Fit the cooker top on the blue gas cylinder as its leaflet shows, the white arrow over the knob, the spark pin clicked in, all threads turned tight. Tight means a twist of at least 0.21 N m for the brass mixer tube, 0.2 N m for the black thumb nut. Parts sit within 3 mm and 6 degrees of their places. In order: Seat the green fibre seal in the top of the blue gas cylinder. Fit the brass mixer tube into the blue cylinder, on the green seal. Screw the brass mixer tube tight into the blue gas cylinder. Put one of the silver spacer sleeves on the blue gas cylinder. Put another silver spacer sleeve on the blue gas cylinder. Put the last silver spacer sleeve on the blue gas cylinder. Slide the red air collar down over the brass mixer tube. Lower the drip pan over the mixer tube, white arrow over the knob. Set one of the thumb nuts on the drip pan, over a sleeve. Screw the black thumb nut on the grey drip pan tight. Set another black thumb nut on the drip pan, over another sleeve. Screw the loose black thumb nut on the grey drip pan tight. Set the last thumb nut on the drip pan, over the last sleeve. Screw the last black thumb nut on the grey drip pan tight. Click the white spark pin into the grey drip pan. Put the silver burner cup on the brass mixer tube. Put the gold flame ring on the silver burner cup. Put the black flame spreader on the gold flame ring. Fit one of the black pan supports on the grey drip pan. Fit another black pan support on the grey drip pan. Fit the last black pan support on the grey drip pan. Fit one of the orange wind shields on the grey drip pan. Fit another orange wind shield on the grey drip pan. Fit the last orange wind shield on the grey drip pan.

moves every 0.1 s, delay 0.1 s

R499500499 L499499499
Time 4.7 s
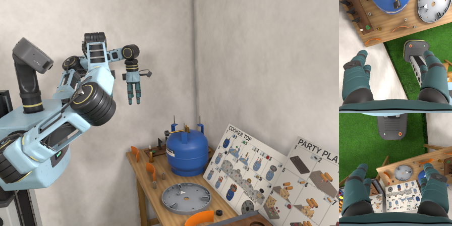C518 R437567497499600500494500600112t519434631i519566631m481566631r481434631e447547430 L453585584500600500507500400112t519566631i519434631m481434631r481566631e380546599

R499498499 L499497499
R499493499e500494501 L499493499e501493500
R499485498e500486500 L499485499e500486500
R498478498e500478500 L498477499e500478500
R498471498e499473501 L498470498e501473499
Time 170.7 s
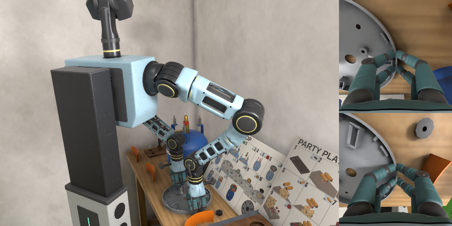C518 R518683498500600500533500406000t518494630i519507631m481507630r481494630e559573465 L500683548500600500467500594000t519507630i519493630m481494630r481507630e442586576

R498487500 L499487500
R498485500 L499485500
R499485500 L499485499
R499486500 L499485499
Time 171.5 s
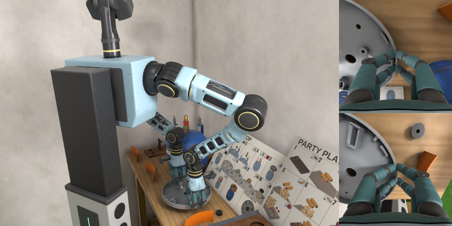C518 R518676498500600500533500406000t518494630i519507631m481507630r481494630e560569463 L500676548500600500467500594000t519507630i519493630m481494630r481507630e442583580

hold
hold
R504492503500497500500 L499492500500496499500
R510485506500494500500 L499485502500493499500
R518475511500489500500 L500475504500489500500
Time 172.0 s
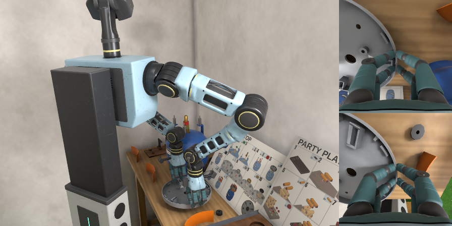C518 R519674498500600500536500407000t518494630i519507631m481507630r481494630e560567462 L500674548500600500464500593000t519507630i519494630m481494630r481507630e441582581

R523468514500486500500 L500468504500486500500
R528462518500483500500 L501462504500483500500e500483516
R531457520500482500500 L501457504500481500500
R533455522500480500500 L502454504500480500500
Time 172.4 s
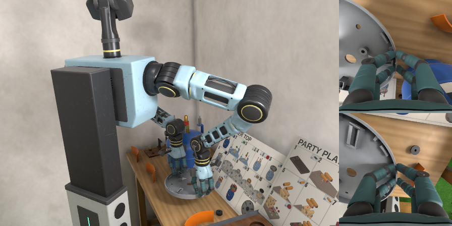C518 R526665503500600500549500413000t518494630i519507631m481507630r481494630e562561459 L501665550500600500451500587000t519507630i519494630m481494630r481507630e440579585

R533454524501480500500 L503453503500480500500
R533454525500479500500 L503453503500479500500
R532453526500479500500 L504454502500479500500
R532453527500479500500 L505454501500479500500
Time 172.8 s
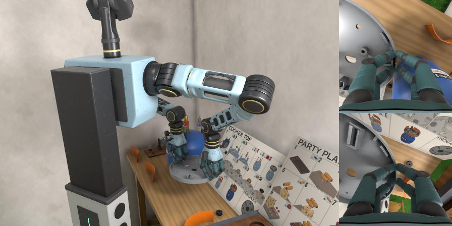C518 R539648513500600500570500429000t518494630i519507631m481507630r481494630e561551453 L502648551500600500430500571000t519507630i519493630m481494630r481507630e440572591

R531453527500480500500 L505454500500479500500
R530453528500480500500 L506453500500479500500
R529452528500480499500 L507453499500479500500e507481503
R528453529500479499500 L508453499501480500500
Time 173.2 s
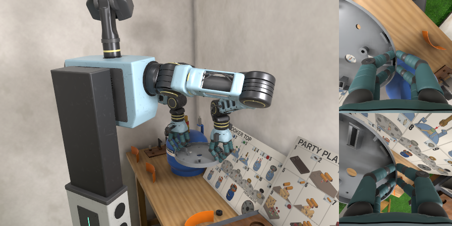C518 R548635521499600500583500444000t518494630i519507631m481507630r481494630e561549453 L504635551500600500417500555000t519507630i519493630m481494630r481507630e440569593

R527453529500479499500 L508453497501480500500m500528482r500474483
R526453530500479500500 L509453497500480500500
R526453531500480500500 L510453496500479500500
R524453531500480500500 L511454496500479500500
